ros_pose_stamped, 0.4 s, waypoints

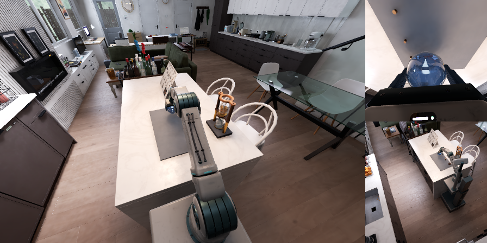R 830 -64 102, 46 0 -89, -2 100 -1, 90. Base. Head -19 42. Camera 3 124 714, 70 -24 -67, -32 -95 0
pose: {position: {x: 0.8305, y: -0.0643, z: 0.1018}, orientation: {x: -0.011, y: 0.971, z: -0.003, w: 0.237}}
gripper: {position: 0.0898}
base: {forward: 0.0000, left: 0.0000, turn_left: 0.000}
head: {pan: -0.329, tilt: 0.740}

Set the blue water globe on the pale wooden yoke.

pose: {position: {x: 0.7621, y: -0.1464, z: 0.2120}, orientation: {x: 0.068, y: 0.970, z: -0.021, w: 0.234}}
gripper: {position: 0.0797}
